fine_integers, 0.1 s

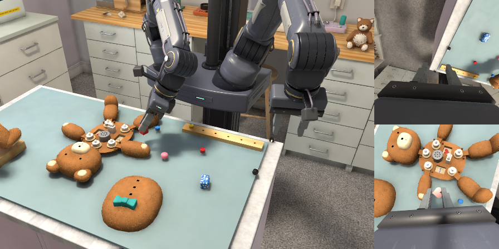R 518 62 90, 26 -42 -87, -85 -52 -1, 23. L 464 458 185, -24 -10 -97, 38 -92 0, 46. Base. Camera 1127 583 625, -71 -43 -56, -52 85 0
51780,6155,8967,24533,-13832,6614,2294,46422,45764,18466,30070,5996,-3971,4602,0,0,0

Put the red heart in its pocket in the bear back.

52519,4212,9693,27021,-9918,7257,40,46455,45780,18440,30073,5996,-3963,4602,-1,-12,1
